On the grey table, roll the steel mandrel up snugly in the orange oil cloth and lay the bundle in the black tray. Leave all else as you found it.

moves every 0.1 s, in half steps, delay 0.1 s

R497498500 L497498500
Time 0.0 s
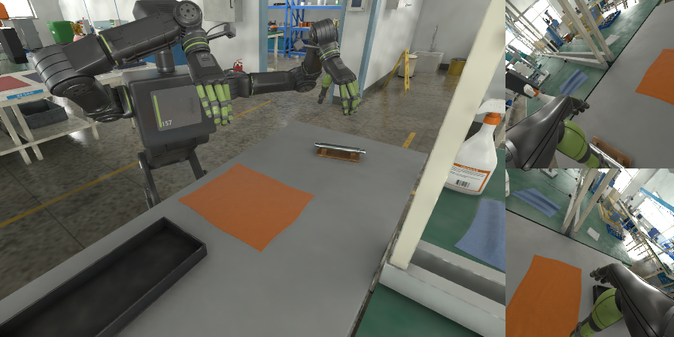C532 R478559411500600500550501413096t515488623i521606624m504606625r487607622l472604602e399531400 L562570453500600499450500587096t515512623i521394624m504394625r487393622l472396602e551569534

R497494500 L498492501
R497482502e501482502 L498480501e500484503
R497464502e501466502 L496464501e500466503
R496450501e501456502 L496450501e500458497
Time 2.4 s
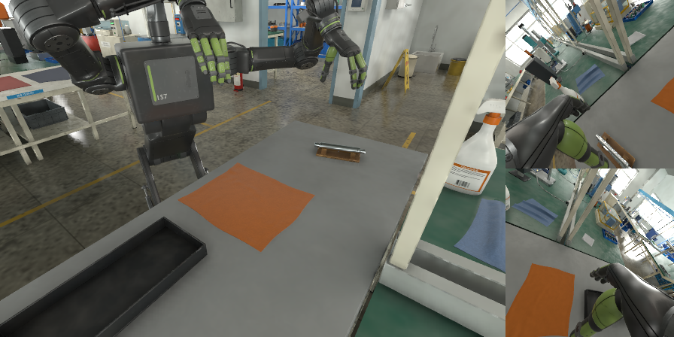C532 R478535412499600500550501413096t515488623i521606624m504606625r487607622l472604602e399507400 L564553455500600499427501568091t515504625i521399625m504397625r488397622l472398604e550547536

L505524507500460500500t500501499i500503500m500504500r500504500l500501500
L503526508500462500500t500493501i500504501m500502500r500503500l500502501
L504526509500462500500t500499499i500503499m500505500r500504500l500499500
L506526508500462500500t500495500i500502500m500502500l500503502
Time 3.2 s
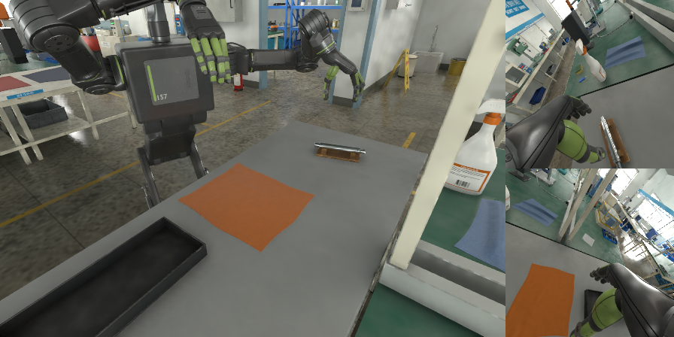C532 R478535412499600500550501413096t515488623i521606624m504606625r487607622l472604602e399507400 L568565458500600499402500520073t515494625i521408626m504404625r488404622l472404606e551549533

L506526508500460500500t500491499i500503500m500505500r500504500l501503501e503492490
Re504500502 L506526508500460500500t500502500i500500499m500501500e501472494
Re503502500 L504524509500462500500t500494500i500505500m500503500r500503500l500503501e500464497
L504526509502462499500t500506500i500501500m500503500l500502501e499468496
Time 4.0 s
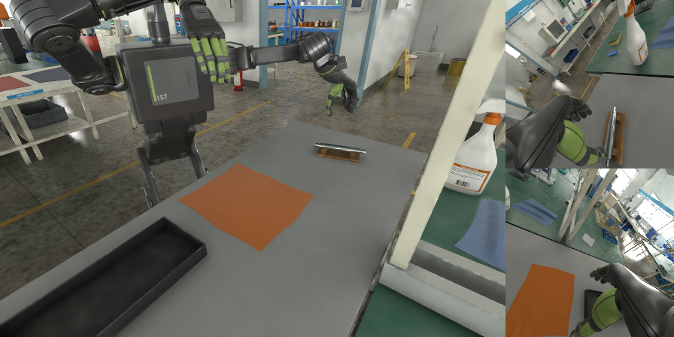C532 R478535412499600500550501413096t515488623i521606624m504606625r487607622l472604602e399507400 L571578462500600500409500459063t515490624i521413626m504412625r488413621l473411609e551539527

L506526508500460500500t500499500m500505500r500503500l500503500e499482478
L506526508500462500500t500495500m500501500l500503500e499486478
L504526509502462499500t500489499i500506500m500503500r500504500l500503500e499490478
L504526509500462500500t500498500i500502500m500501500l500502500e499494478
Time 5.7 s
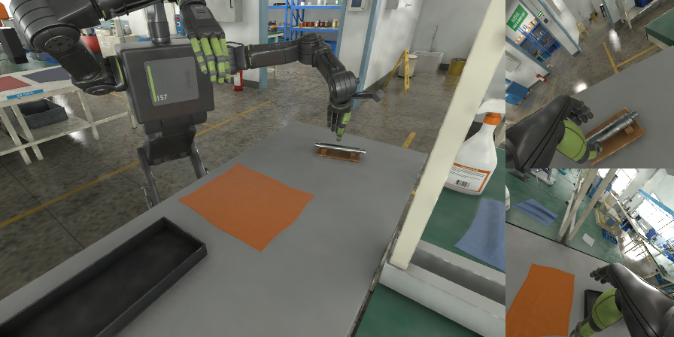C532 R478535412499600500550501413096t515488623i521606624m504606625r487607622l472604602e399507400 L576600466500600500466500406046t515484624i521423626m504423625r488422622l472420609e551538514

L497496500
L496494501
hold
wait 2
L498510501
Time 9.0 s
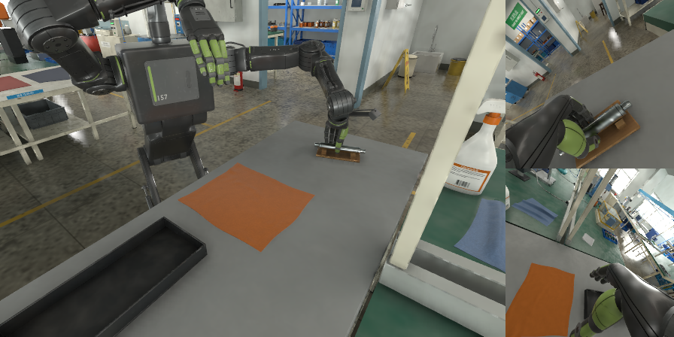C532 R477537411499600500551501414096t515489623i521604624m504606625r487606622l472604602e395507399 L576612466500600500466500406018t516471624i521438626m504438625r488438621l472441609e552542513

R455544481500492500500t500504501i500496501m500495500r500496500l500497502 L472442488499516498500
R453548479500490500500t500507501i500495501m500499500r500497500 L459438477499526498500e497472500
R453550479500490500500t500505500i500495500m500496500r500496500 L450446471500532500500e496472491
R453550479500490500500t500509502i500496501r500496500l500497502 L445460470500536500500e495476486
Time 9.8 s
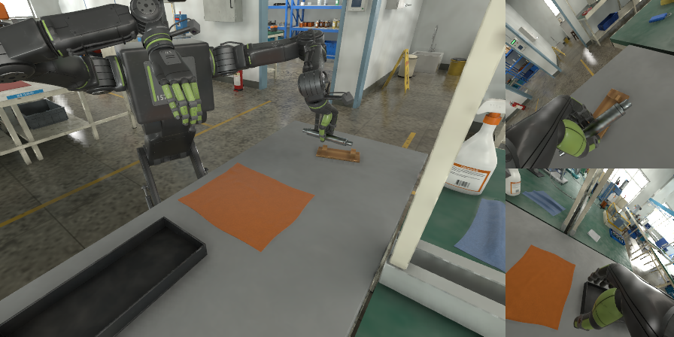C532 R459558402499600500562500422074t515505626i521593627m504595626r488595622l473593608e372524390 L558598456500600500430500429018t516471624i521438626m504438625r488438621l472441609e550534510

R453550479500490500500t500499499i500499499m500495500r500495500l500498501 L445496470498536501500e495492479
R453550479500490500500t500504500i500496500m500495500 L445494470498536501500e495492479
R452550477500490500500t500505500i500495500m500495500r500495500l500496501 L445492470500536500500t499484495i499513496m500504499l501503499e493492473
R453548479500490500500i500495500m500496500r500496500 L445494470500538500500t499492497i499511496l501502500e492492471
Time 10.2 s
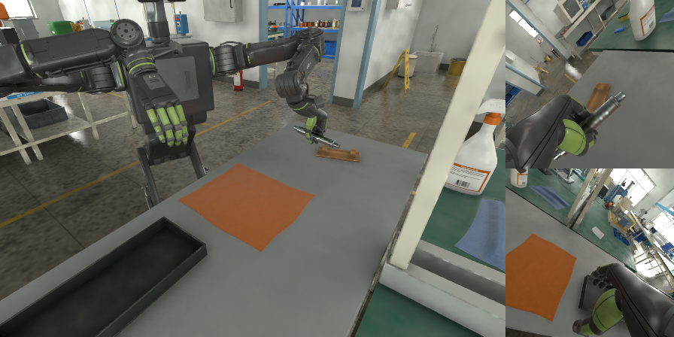C532 R449570397499600500568501426073t515503625i521592625m504590625r488590622l472591609e358533390 L546598449500600500413500450000t516459620i521446624m504443623r488440621l472441609e549532505

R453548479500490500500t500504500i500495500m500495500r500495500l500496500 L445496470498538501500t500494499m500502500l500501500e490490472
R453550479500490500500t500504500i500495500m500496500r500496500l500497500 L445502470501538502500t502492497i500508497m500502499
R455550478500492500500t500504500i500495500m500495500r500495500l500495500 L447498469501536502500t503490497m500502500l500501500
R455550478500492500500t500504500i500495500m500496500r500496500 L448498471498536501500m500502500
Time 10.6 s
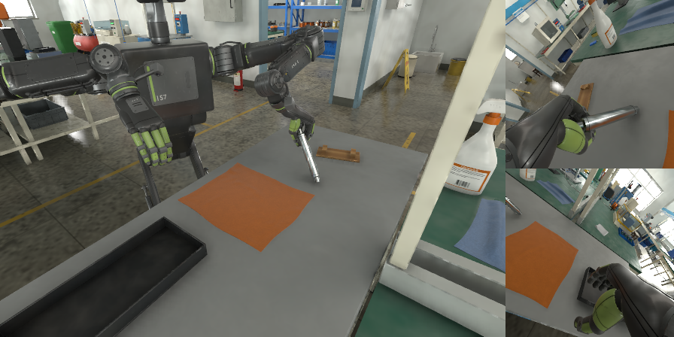C532 R439581392499600500573501432062t515508625i521585625m504584625r488584622l472586609e345541393 L534598442500600501403500476000t515457621i521448624m504446623r488440621l472443609e547530498

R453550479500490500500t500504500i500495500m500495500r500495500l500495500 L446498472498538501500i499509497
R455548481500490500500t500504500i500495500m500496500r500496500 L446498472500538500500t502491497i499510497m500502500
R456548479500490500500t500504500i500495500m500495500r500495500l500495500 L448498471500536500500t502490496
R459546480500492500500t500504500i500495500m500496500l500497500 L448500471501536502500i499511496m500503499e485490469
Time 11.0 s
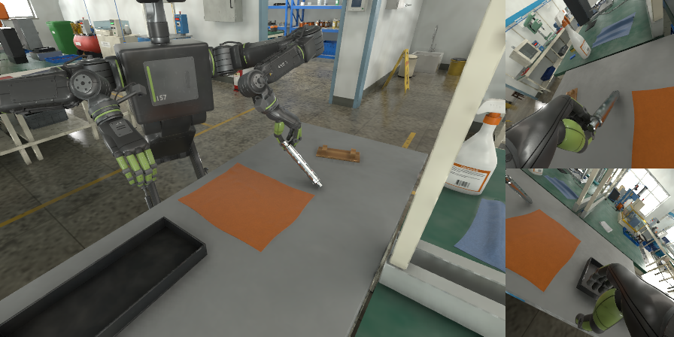C532 R430592387499600501578501437052t515512624i521579625m504579625r488579622l472580609e333547400 L523597435500600500400500504000t515455621i521448625m504447623r488440621l473444609e545530492

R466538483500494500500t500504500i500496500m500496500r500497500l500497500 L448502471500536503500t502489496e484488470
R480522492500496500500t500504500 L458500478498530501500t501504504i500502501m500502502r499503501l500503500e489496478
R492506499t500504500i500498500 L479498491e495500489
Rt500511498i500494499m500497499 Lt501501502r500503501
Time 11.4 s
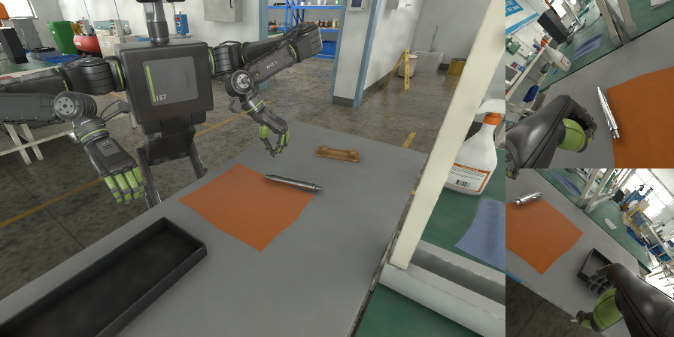C532 R424599384500600501580501440043t515516624i521575625m504575625r488576622l472577609e328548403 L513598430500600500404500526000t514456622i520448626m504448624r488440621l473445609e542528487

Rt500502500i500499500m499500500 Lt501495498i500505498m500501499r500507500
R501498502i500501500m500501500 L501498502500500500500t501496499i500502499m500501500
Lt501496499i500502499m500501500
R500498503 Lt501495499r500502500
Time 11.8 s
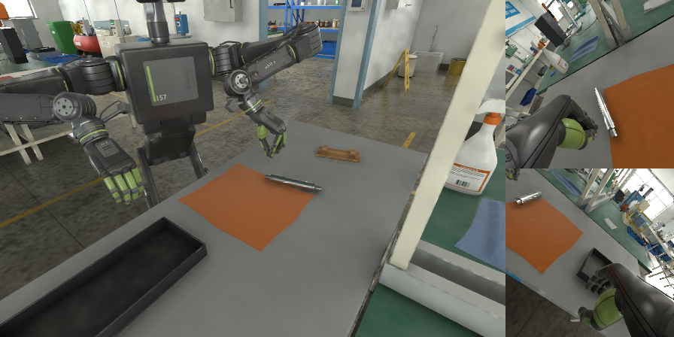C532 R423599384499600501580501440037t515521624i521573625m504574625r488575622l472577609e327549404 L513598429500600500404499528000t514459624i521451625m504450625r487447622l473447609e542528487

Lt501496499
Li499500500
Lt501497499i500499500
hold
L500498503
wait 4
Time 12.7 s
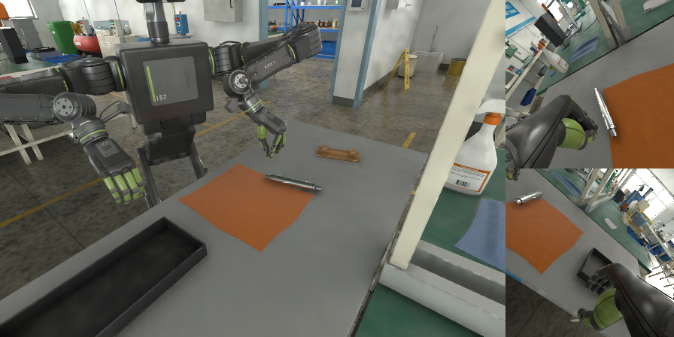C532 R423599384499600501580501440039t515520624i521574625m504575625r488575622l472577609e327549404 L513598429500600500404500528000t514460624i522451625m504450625r487449622l473447609e542528487

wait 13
Li501499500
Lt501497499
Lt500498499
Li500498500
hold
Lt501497499i500499500
Lt501496499
hold
hold
hold
hold
hold
Lt501497499
hold
hold
hold
hold
L503500500500492500500i500498500
L508502497500482500500t500501500i501495501m500497500r500497500l499497500
L511504495500472500500t500505500i501492501m500493500r500494500l499494500
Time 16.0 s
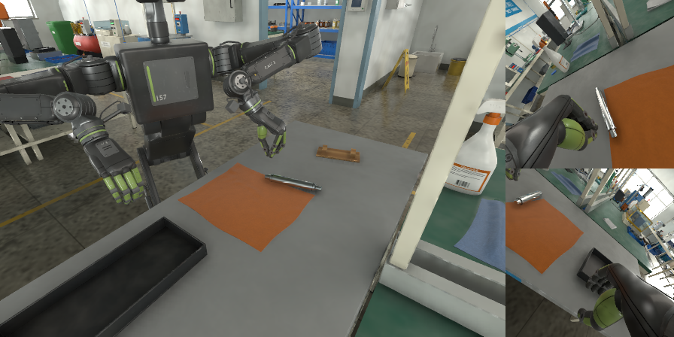C532 R423599384499600501580501440039t515520624i521574625m504575625r488575622l472577609e327549404 L513598429499600500402499522000t514460624i522451625m504450625r487449622l473446609e542529485

L514506492500466500500i501490501r500494500l500494500
L514506492500462500500t501507500i500493499m500492500r500493500l500493500
L514506492499462498500t501504500i500492499m500495500l500496500e487504475
L515506494499462498500t501505500i499492500m500495500r500495500l500495500e484490477
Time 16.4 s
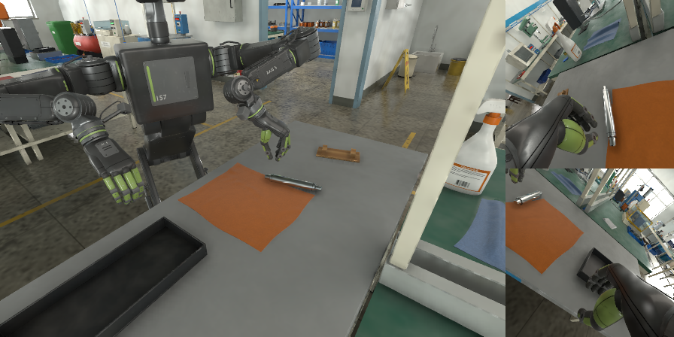C532 R423599384499600501580501440039t515520624i521574625m504575625r488575622l472577609e327549404 L516600427499600500400499494010t514467624i522443625m504441625r487440622l472438609e539530480

L516506491500462500500t500505500i499492500m500495500r500494500l500494500e481486477
L516506491500460500500t500504500e485498479
L514506492500460500500t500504500i500495500m500495500r500495500l500495500e488506479
L514506492500462500500i500497500e482492478
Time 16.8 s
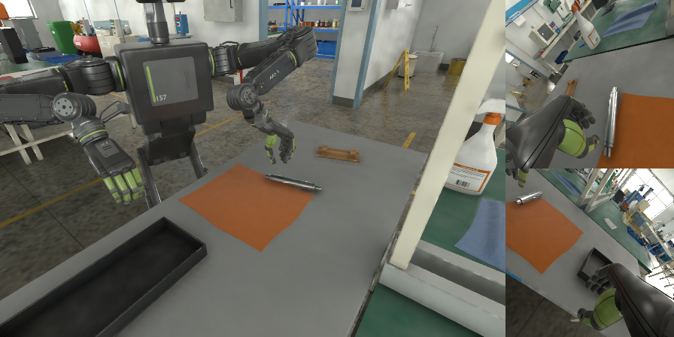C532 R423599384499600501580501440039t515520624i521574625m504575625r488575622l472577609e327549404 L520602425499600500406499465022t514472624i521435625m504436625r487434622l473432609e536530476

L517506493500462500500t501504500i500496500m500495500r500496500l500496500e483492480
L517504493499462498500e487504482
L515506494499462498500t500505500i500496500m500495500r500496500l500496500e491514484
L514506492500462500500r500497500l500497500e488508484
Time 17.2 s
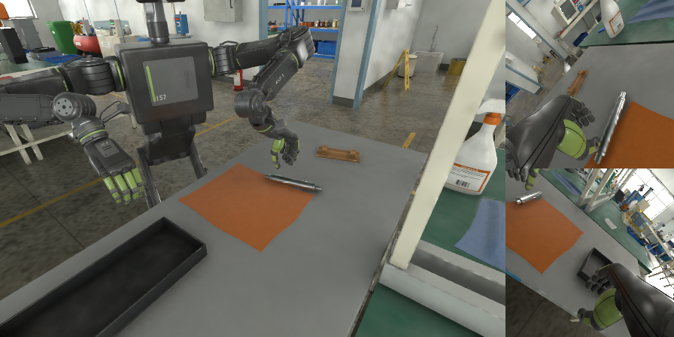C532 R423599384499600501580501440039t515520624i521574625m504575625r488575622l472577609e327549404 L523603423500600500420500440030t515476624i521430625m504430625r487430622l473428609e533530472

L514506492500462500500t500505500i500496500m500496500r500495500l500495500e483498480
L516506491498462501500l500497500e485500482
L516506491498462501500t500504500i500496500m500496500r500496500l500496500
L515506494500462500500i500497500r500497500l500497500
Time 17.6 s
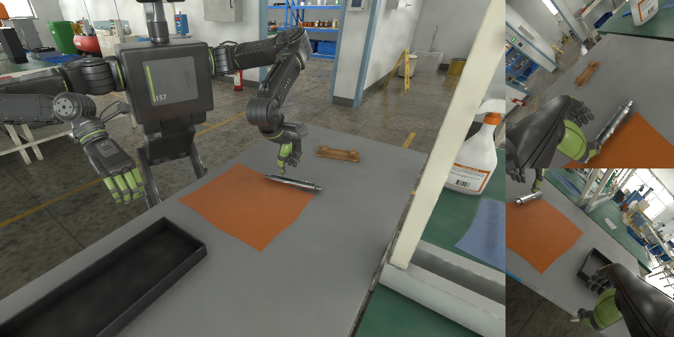C532 R423599384499600501580501440039t515520624i521574625m504575625r488575622l472577609e327549404 L526605420499600499441499420039t515480624i521426625m504426625r487425622l473424609e530531468

L515504494500464500500t500503500i500497500m500497500r500497500l500497500
L513504494500470500500i500498500
L509502496499478498500
L504502499499488498500
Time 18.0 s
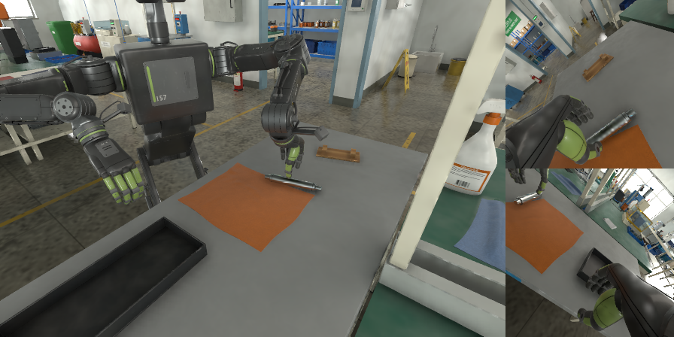C532 R423599384499600501580501440039t515520624i521574625m504575625r488575622l472577609e327549404 L529606418500600499460499408045t515483624i521423625m504423625r487422622l473421609e529534466

hold
hold
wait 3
L503498505
hold
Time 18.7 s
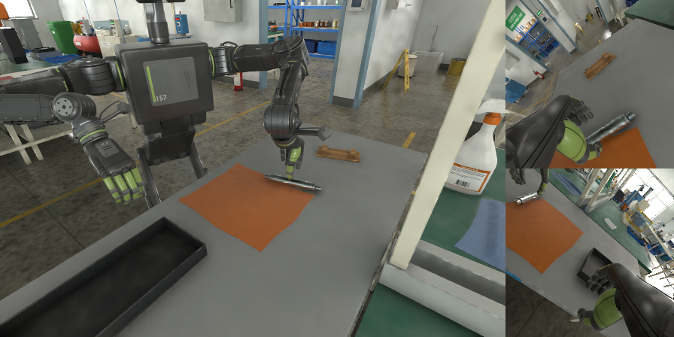C532 R423599384499600501580501440039t515520624i521574625m504575625r488575622l472577609e327549404 L529606418500600499462499408045t515483624i521423625m504423625r487422622l473421609e529535466

hold
hold
L498508504
L495520503501502502500t500498500r500501500l500501500
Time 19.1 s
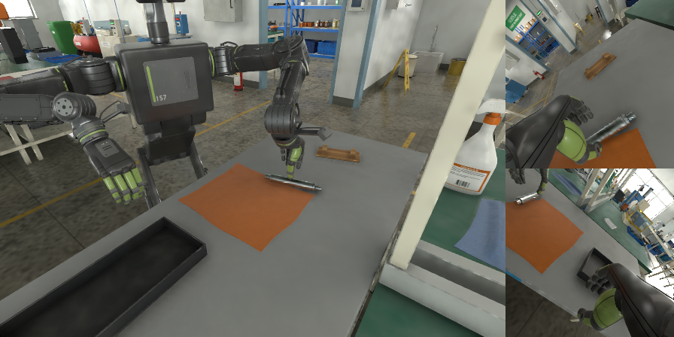C532 R423599384499600501580501440039t515520624i521574625m504575625r488575622l472577609e327549404 L530607419500600499462499408045t515483624i521423625m504423625r487422622l473421609e529535466

L495530503t500499500i500501500m500501500
L498532504i500501500m501500500r500502500
L498526504t500495500i500503500m500501500
L500518503t500500501i499500500e495502496
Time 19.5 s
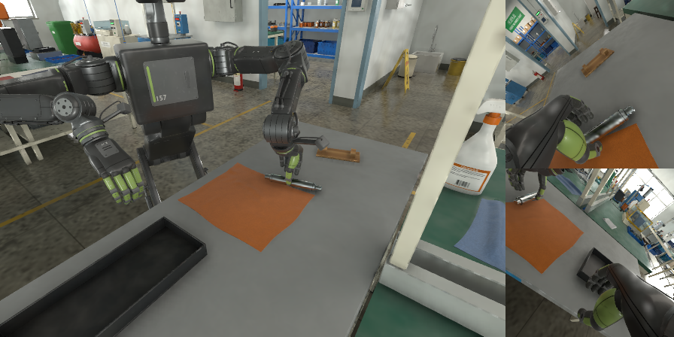C532 R423599384499600501580501440039t515520624i521574625m504575625r488575622l472577609e327549404 L529614419499600500461500408043t515481624i521424625m504424625r487424622l473421609e529539465

L500508503t500496500i500502500m500502500e497498500
Lt500502500i500499500m500501500
Li501500500
hold
L501500502
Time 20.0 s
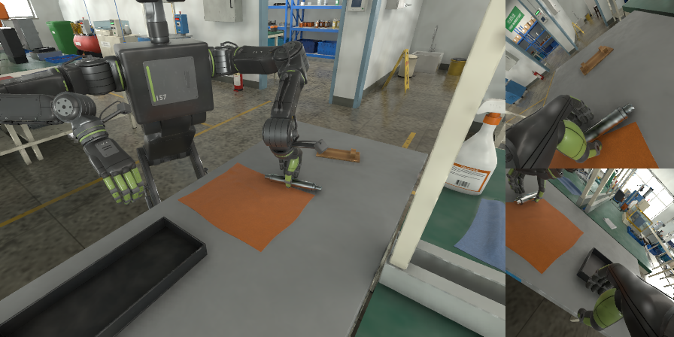C532 R423599384499600501580501440039t515520624i521574625m504575625r488575622l472577609e327549404 L528615419499600500461499408042t515481624i521425625m504425625r487424622l473422609e529539464

L501502502
L501506502i499500500
L500508503
L500508503
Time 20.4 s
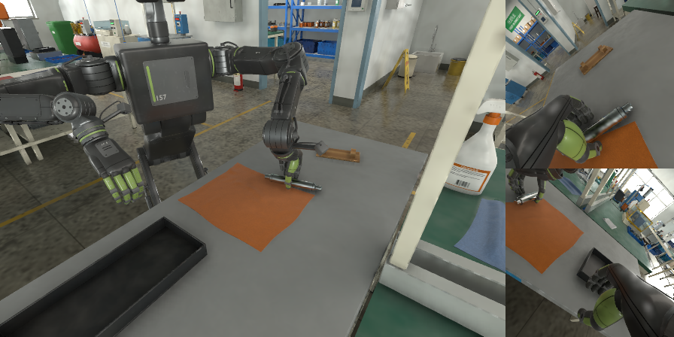C532 R423599384499600501580501440039t515520624i521574625m504575625r488575622l472577609e327549404 L529616419499600500461500408042t515482624i521425625m504425625r487424622l473422609e528540464

L501506502498500501500
L501506502
L500508503
L500498503
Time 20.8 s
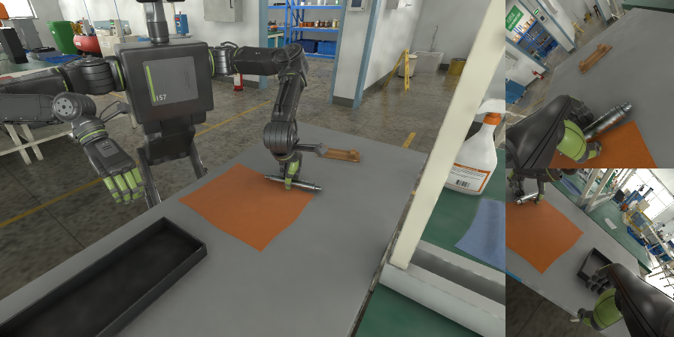C532 R423599384500600501580501440039t515520624i521574625m504575625r488575622l472577609e327549404 L529617419499600499461499408042t515482624i521425625m504425625r487424622l473422609e529540464

Li501500500
hold
hold
hold
hold
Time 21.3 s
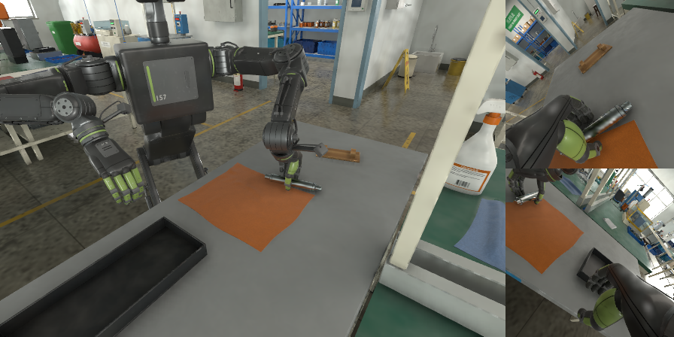C532 R423599384499600501580501440039t515520624i521574625m504575625r488575622l472577609e327549404 L528617419499600499461499408042t515482624i522425625m504425625r487424622l473422609e529540464

L501496502t500495500i499504500m500505500r500505500l500505500e494490495
L502496503499500498500e491480494
Li500504500m500505500r500505500l500505500
L500496503t500496500i500504500m500505500r500505500l500505500
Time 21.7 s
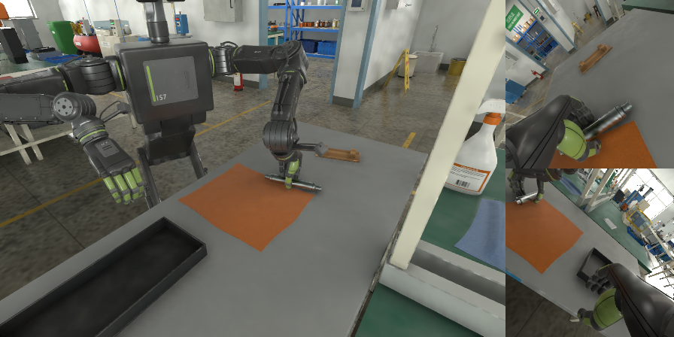C532 R423599384499600501580501440039t515520624i521574625m504575625r488575622l472577609e327548404 L529617419500600499461499408034t515478624i521428625m504429625r487429622l473426609e528538464

Lt500496500i500504500m500505500r500505500l500505500
Lt500496500i500504500m500505500r500505500l500505500
Lt500496500i500504500m500505500r500506500l500505500
Lt500496500i500504500m500505500r500505500l500505500
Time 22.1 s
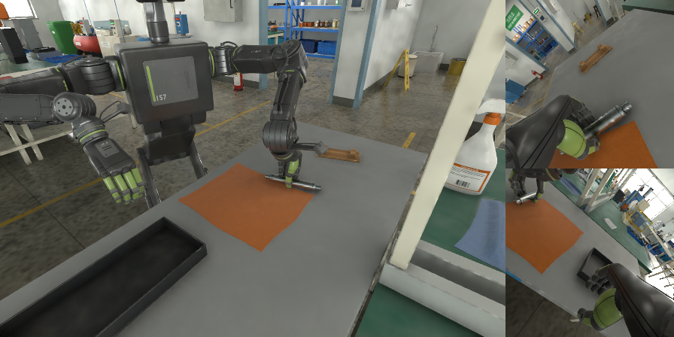C532 R423599384499600501580501440039t515520624i521574625m504575625r488575622l472577609e327549404 L529617419500600499461499408024t515473624i521433625m504435625r487435622l473432609e528537464

Lt500501500i500504500m501500500r500501500l500505500
Li500504500m500499500l500505500
Li500505500l500505500
Lt501490498i500502499m500503499r500502499l500503500
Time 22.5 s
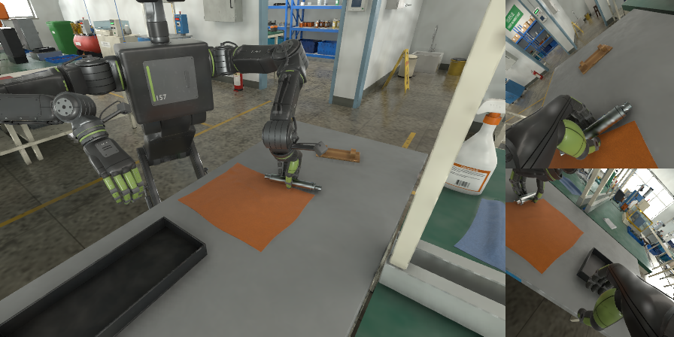C532 R423599384499600501580501440039t515520624i521574625m504575625r488575622l472577609e327549404 L529617419500600499461499408024t515475625i521437626m504435626r487436622l473439609e528537464

Lt502481495i500506497m500506498
Lt502475493i499509497m500507498r500503499
Lt502478493i499510497
Lm500507498
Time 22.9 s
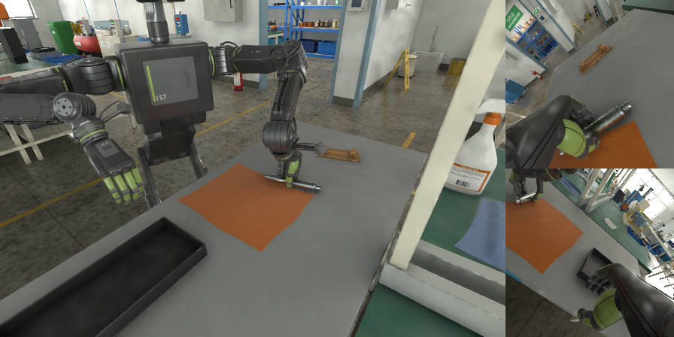C532 R423599384499600501580501440039t515520624i521574625m504575625r488575622l472577609e327549404 L529617419500600499461499408020t515471624i521436625m504436626r487436622l473440609e528537464

Li500512496r501504499
L501498502500498500500m501508497
hold
hold
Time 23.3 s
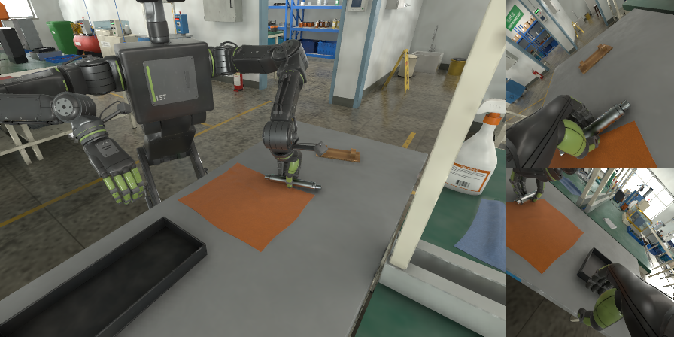C532 R423599384499600501580501440039t515520624i521574625m504575625r488575622l472577609e327549404 L529617419500600499462499408020t516471624i521436625m504437626r488437622l473440609e527538463

L500492503
L500484503
L501472502
L501464502
L500464503t499480493m500507497
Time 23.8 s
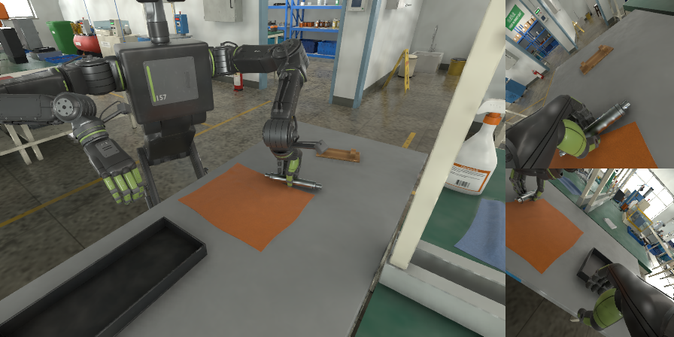C532 R423599384499600501580501440039t515520624i521574625m504575625r488575622l472577609e327549404 L529614419500600499462499408020t516471624i521436625m504437625r488438621l473440609e528535464

L500472503
L500482503
hold
hold
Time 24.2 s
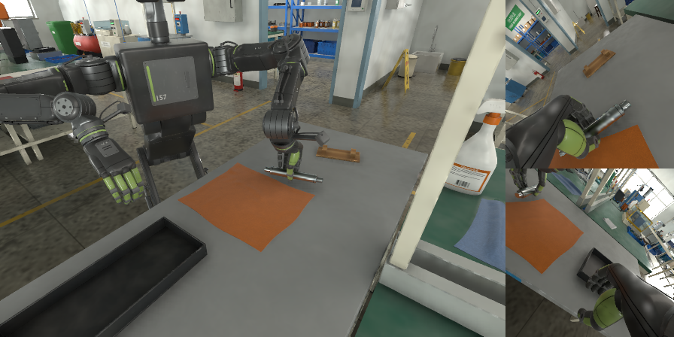C532 R423599384499600501580501440039t515520624i521574625m504575625r488575622l472577609e327548404 L528610419500600499462499408020t516471624i521436625m504437625r488438621l473440609e528534465

hold
L497494502500506500500
L491492501500514500500
L482490498500522500500
L476488497500530500500
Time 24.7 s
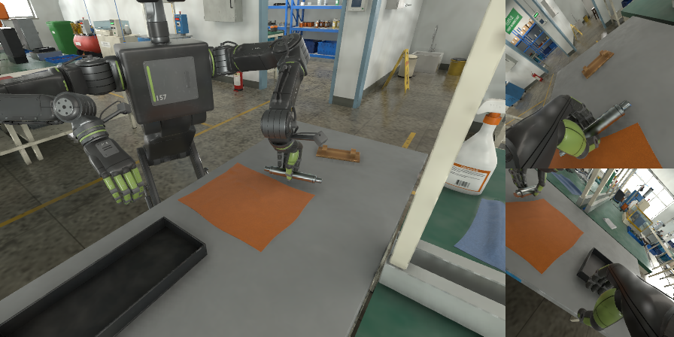C532 R423599384499600501580501440039t515520624i521574625m504575625r488575622l472577609e327548404 L527609419500600499455499410020t516471624i521436625m504437625r488438621l473440609e528533465

L473486497499536498500
L470484496499538498500
L470484496500538500500e490480497
L472486498500536500500t498480493e490482497
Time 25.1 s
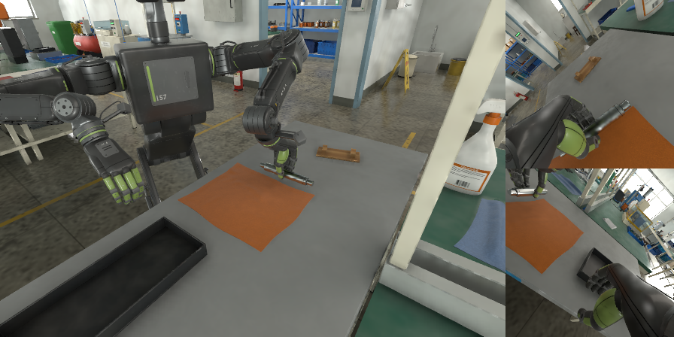C532 R423599384499600501580501440039t515520624i521574625m504575625r488575622l472577609e327548404 L521608418500600499433499425020t516471624i521436625m504437625r488438621l473440609e526529464

L472486498498536501500e492480499
L472488498498538501500e492482499
L470488496500538500500e492484499
L472490498500538500500e492486499
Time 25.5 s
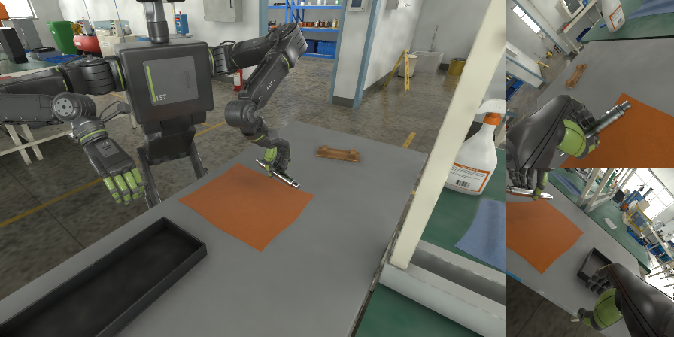C532 R423599384499600501580501440039t515520624i521574625m504575625r488575622l472577609e327549404 L515606416500600499415499447020t515472624i521437625m504437625r488437622l473440609e524525464

L470490496500538500500
L472492498500538500500
L472494498498538501500
L473494497498536501500
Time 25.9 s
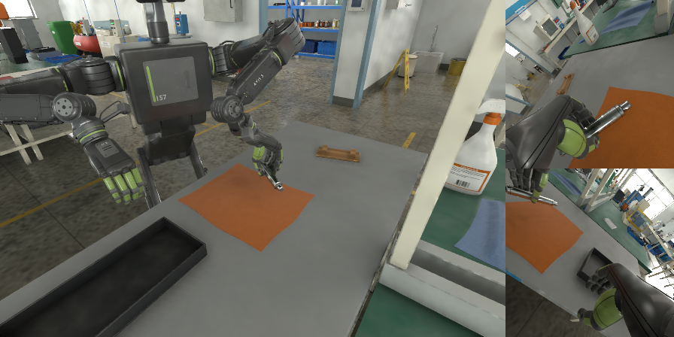C532 R423599384499600501580501440039t515520624i521574625m504575625r488575622l472577609e327549404 L508605415500600500404500473020t515472624i521437625m504437625r488437622l473440609e523523464

L473492497500536500500
L470492496500538500500
L470494496500538500500e492488499
L470494496500538500500e496488501
